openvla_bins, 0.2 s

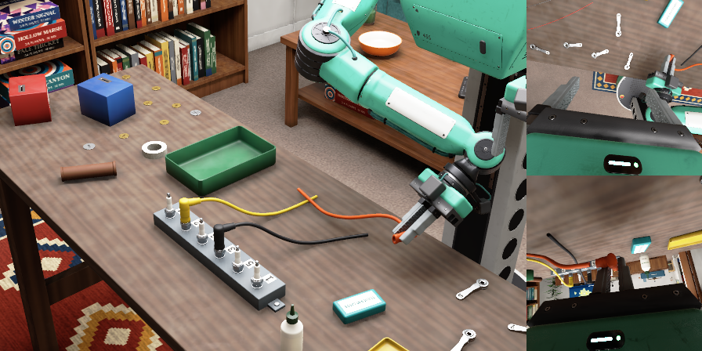R 258 108 1389, -70 71 6, 44 49 -75, 12. L 407 -19 1142, 0 84 55, -64 -42 64, 110. Camera 924, 0 -84 -54

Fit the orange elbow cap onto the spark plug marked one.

124 126 126 124 133 124 0 128 128 128 128 128 128 255
